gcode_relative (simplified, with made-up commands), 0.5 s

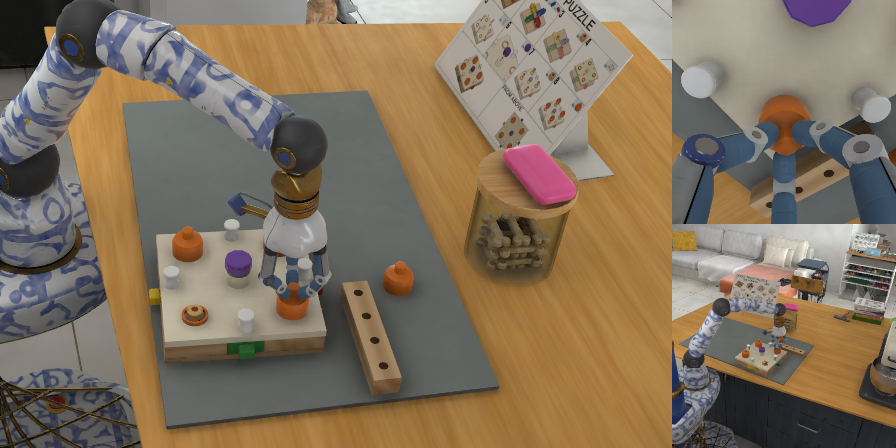R 395 -363 105, 3 0 -100, 96 28 3, 13, tips 0 -13 147, 13 8 148, -13 8 147. Base. Camera 13 -1401 1152, 30 71 -64, 94 -32 9

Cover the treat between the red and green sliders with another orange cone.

G91 G1 X0.0 Y-0.1 Z-3.0 A0.0 B-0.5 C0.0 S0.0
M100 (thumb) 0.0 -1.1 0.1
M100 (index) 1.1 0.9 0.5
